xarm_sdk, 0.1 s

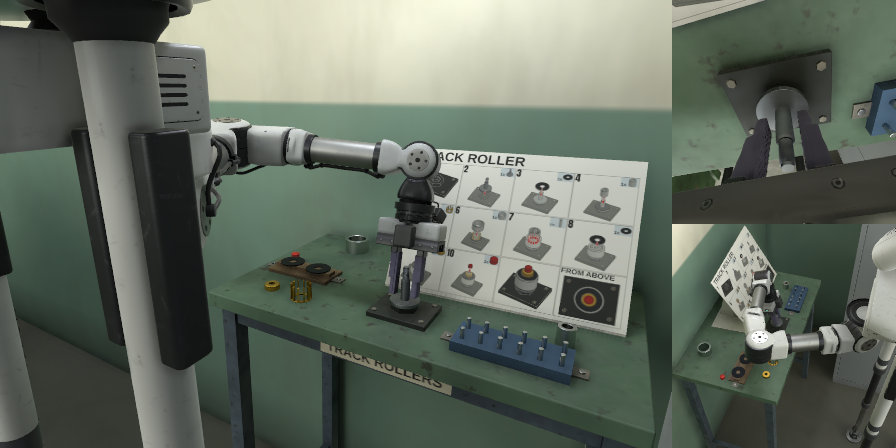R 602 -162 49, -25 -2 -97, 4 -100 1, 28. Base. Camera -85 -439 387, 82 50 -29, 52 -85 0
arm.set_servo_cartesian([602.1, -162.2, 49.1, 179.5, 14.2, 2.2])
arm.set_gripper_position(219)
base.move(0.0, 0.0, 0.0)

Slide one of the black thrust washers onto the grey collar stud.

arm.set_servo_cartesian([602.1, -162.2, 76.1, 179.6, 14.3, 2.2])
arm.set_gripper_position(529)
